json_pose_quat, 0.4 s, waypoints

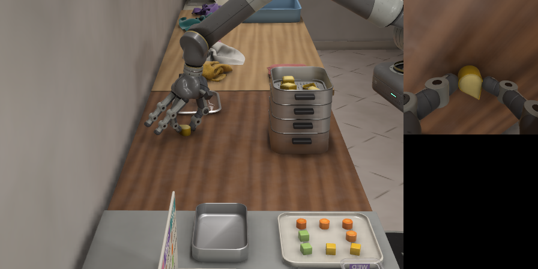R 735 -168 31, 15 -4 -99, 90 41 12, 29, tips 0 -28 175, 30 120 161, 0 25 177, -30 120 161. Base. Camera 972 1703 788, -14 -91 -39, -99 16 -2
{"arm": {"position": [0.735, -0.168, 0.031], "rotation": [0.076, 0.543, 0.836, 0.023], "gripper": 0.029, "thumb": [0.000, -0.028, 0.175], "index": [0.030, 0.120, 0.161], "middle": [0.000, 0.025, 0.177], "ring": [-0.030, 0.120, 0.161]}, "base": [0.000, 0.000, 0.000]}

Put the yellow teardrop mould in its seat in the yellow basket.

{"arm": {"position": [0.733, -0.167, 0.045], "rotation": [0.076, 0.546, 0.834, 0.022], "gripper": 0.014, "thumb": [0.000, -0.025, 0.175], "index": [0.030, 0.107, 0.169], "middle": [0.000, 0.020, 0.176], "ring": [-0.030, 0.107, 0.170]}}
